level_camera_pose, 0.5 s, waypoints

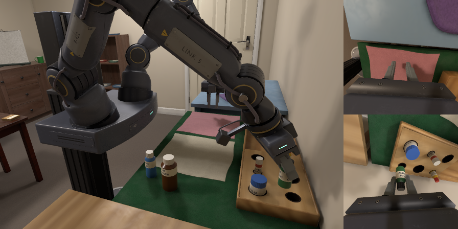R 244 297 396, 50 87 2, -3 0 100, 26. L 192 359 1013, 0 100 0, 93 0 -36, 28. Base. Camera 418, -1 37 93, 100 4 0
R561574349550587502497500600026 L548590503500600500593500464028 B500500500

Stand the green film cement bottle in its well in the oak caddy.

R569583351550587498505500600020
